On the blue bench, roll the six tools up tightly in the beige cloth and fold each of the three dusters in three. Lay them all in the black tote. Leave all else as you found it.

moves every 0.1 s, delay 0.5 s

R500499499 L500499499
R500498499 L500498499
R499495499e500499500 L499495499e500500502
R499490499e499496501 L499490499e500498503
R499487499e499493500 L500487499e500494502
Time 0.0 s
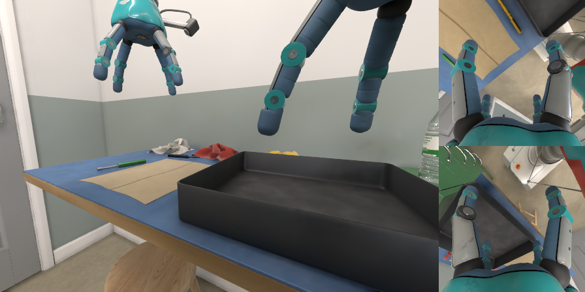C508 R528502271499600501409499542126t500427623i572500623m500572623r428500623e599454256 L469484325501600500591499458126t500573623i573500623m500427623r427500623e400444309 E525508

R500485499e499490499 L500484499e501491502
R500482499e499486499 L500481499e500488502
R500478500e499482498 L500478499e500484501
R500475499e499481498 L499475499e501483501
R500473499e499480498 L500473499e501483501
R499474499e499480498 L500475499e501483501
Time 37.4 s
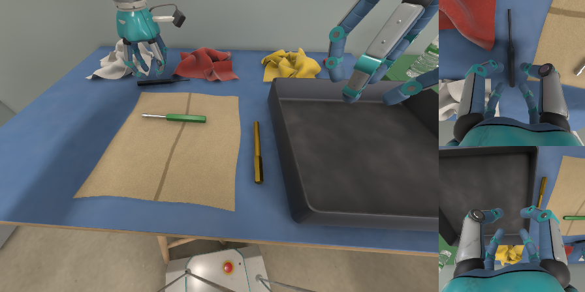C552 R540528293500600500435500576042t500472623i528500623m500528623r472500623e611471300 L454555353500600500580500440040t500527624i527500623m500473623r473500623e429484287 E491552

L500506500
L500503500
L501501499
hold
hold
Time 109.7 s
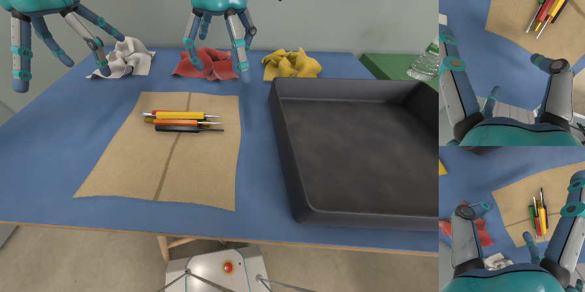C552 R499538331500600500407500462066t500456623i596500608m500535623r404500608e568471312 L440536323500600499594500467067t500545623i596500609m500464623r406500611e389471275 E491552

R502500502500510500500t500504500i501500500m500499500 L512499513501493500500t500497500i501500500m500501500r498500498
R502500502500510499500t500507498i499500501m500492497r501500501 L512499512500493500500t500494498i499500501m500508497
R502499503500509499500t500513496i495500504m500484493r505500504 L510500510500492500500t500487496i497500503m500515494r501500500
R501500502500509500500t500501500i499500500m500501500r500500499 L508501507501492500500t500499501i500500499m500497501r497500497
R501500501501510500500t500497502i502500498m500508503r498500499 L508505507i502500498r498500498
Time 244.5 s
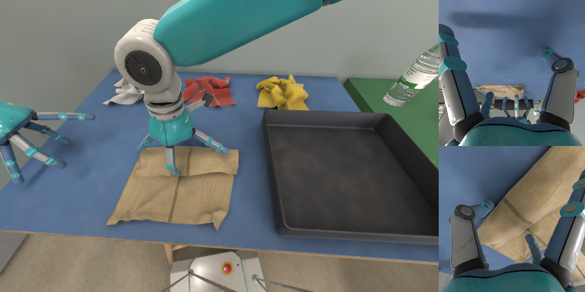C551 R480577303500600500497500400080t500454623i602500603m500547623r405500610e543491296 L412572302546589497442532575110t500562623i596500609m500439623r404500608e369492241 E491552

R500502500
hold
hold
R501499500
hold
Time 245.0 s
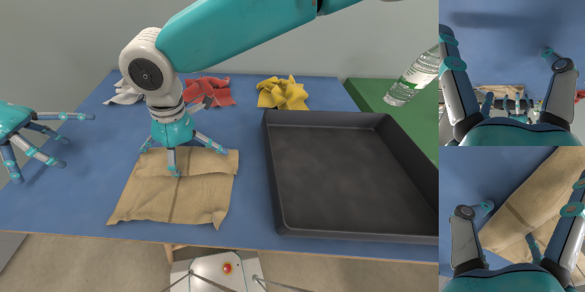C551 R480580304500600500497500400080t500454623i602500603m500547623r405500610e543493294 L412572302546589497442532575110t500562623i596500609m500439623r404500608e369492241 E491552

hold
R500499499t500509500m500493500
Rt500510500
hold
Rm500494500
Rm500494500
Rm500494500
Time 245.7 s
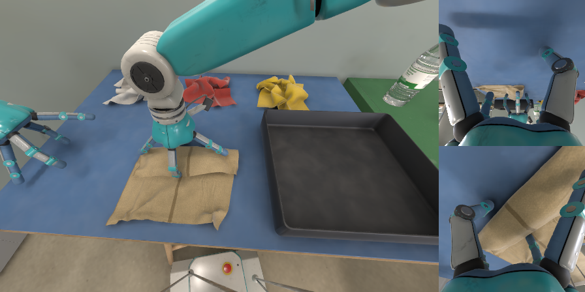C551 R480581304500600500497500400078t500455623i602500603m500547623r405500610e543493294 L412572302546589497442532575110t500562623i596500609m500439623r404500608e369492241 E491552

Rm500494500
Rm500494500
Rm500494500
Rm500494500
Rm500494500
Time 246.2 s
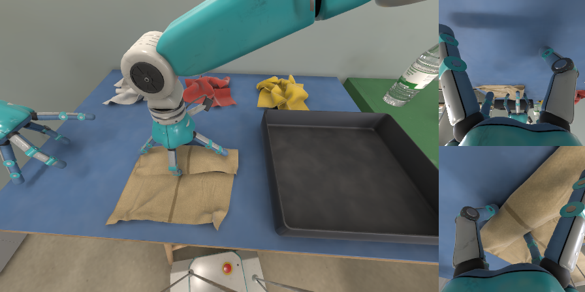C551 R480581304500600500497500400064t500463623i602500603m500540623r405500610e543493294 L412572302546589497442532575110t500562623i596500609m500439623r404500608e369492241 E491552

hold
hold
Rm500496499
hold
Rm500494500
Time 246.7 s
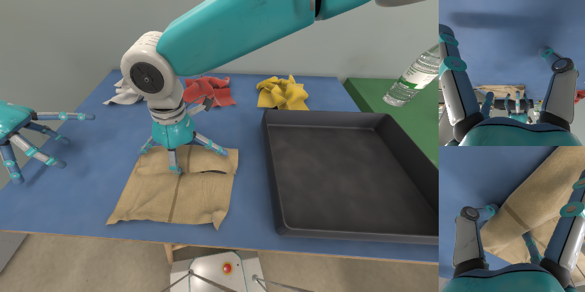C551 R480581304500600500497500400058t500463623i602500603m500534624r405500610e543493294 L412572302546589497442532575110t500562623i596500609m500439623r404500608e369492241 E491552

Rm500497501
Rm500497501
Rm500497501
hold
Rm500497501
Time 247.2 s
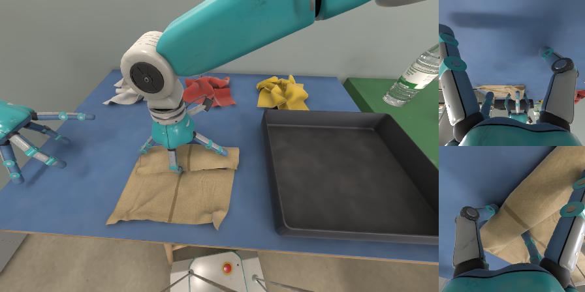C551 R480581304500600500497500400057t500463623i602500603m500533624r405500610e543493294 L412572302546589497442532575110t500562623i596500609m500439623r404500608e369492241 E491552

Rm500496500
Rm500495500
Rt500501500
Rm500494500
hold
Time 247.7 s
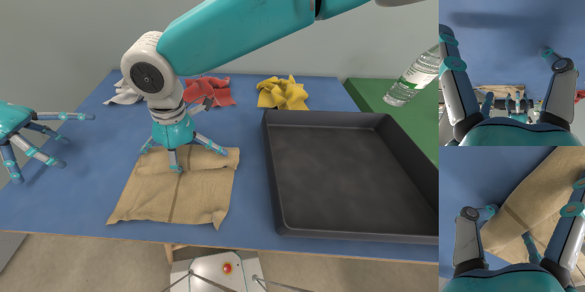C551 R480581304500600500497500400057t500463623i602500603m500532626r405500610e543493294 L412572302546589497442532575110t500562623i596500609m500439623r404500608e369492241 E491552

Rm500494499
Rm500493499
hold
R500499500500500500500m500493499
R500499500499500500500r497500497
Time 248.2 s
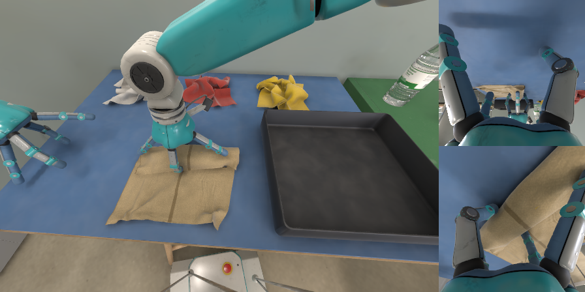C551 R480581304500600500497500400056t500462623i602500603m500531627r405500609e543493294 L412572302546589498442532575110t500562623i596500609m500439623r404500608e369492241 E491552

R500498500497500500500m500493499
R500498500496500501500m500492499
R500498500496500501500
R500497500496500500500m500492498
R500497500496500500500m500492498
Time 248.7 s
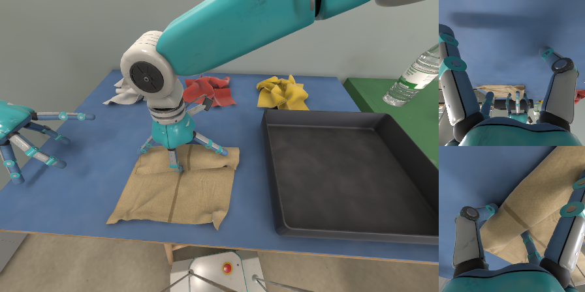C551 R480580304500600499497499400055t500462623i602500603m500530627r405500609e542494294 L412572302546589498442532575110t500562623i596500609m500439623r404500608e369492241 E491552

R500498500496500500500m500492498
R501498500496500500500m500492498
R501498500497500500500
R500498499497500500500m500492498
hold
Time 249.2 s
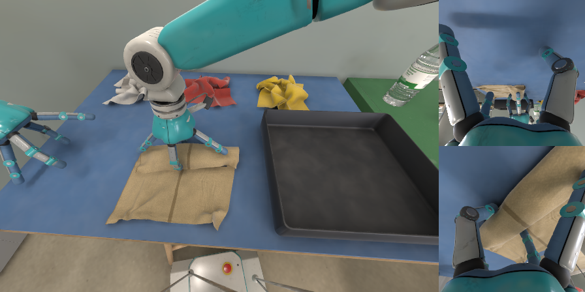C551 R479580305499600491497491400054t500461623i602500603m500528627r404500609e542494294 L412572302546589498442532575110t500562623i596500609m500439623r404500608e369492241 E491552

R500499499
Rm500493499
hold
Rm500493498
Rm500492498
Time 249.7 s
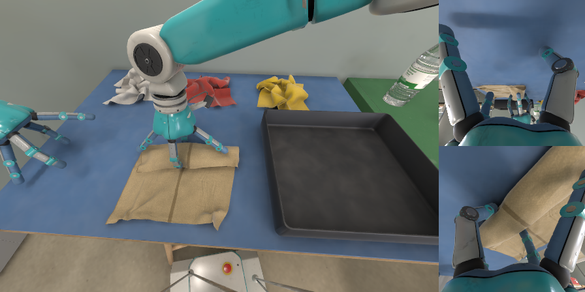C551 R480579305499599485497485401051t500461623i602500603m500525626r404500609e542495293 L412572302546589497442532575110t500562623i596500609m500439623r404500608e369492241 E491552

hold
Rr497500497
hold
Rt500493500m500503500
hold
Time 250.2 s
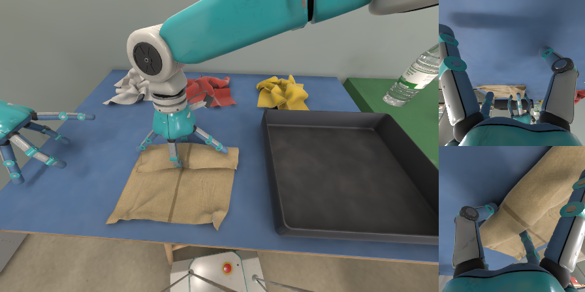C551 R480579305499599485497485401050t500460623i602500603m500524626r404500608e542495293 L412572302546589498442532575110t500562623i596500609m500439623r404500608e369492241 E491552

Rr497500497
Rm500503499
Rm500503499
Rm500503499r498500497
Rm500503499r498500498
Rm500503499r498500498
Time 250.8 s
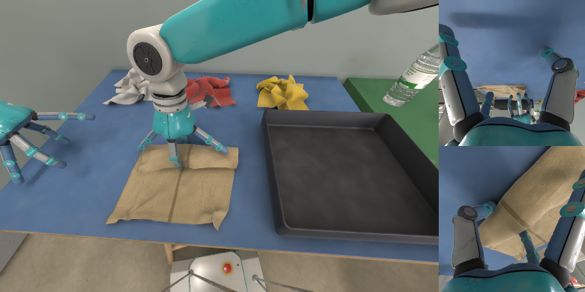C551 R480579305499599485497485401058t500455623i602500603m500525626r402500607e542495293 L412572302546589497442532575110t500562623i596500609m500439623r404500608e369492241 E491552

Rm500503499
Rm500503499
Rm500504499
Rm500504500
Rm500504500
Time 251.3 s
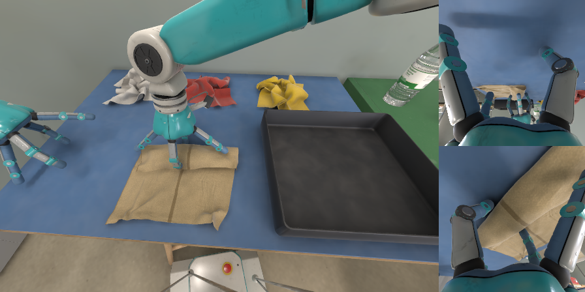C551 R480579305499599485497485401063t500453623i602500603m500529625r400500605e542495293 L412572302546589497442532575110t500562623i596500609m500439623r404500608e369492241 E491552

R500497500m500503500
R500493499501500500500
R501487498502500500500e504489507
R502482498503500500500
R502480497504502500500
